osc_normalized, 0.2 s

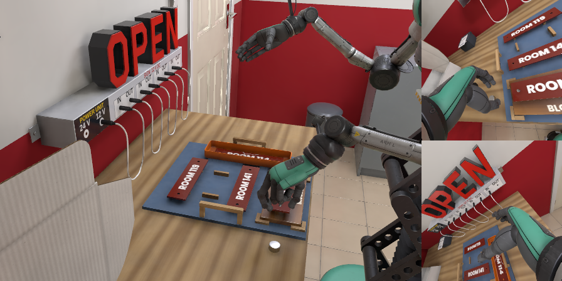R 557 -177 318, 29 87 -39, 86 -42 -31, 96, tips 15 -12 123, 21 106 124, 4 106 125, -13 107 122, -28 104 102. L 393 309 90, 1 -1 -100, -95 -32 -1, 37, tips 15 -21 124, 23 -73 126, 6 -73 125, -10 -40 66, -21 -39 60. Base. Camera 360 1083 633, 23 -86 -45, -96 -26 2

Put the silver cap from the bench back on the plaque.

[0.000, 0.000, 0.000, 0.000, 0.000, 0.000, -1.00, 0.000, 0.000, 0.000, 0.000, 0.000, 0.000, 0.000, 0.000, 0.000, 0.000, 0.000, 0.000, 0.000, 0.000, 0.000, -0.004, 0.166, -0.060, 0.012, 0.004, 0.086, 0.22, 0.000, 0.008, 0.005, 0.000, -0.011, -0.002, 0.000, -0.006, 0.004, 0.000, 0.000, 0.012, 0.000, 0.000, 0.000, 0.000, 0.000, 0.000]
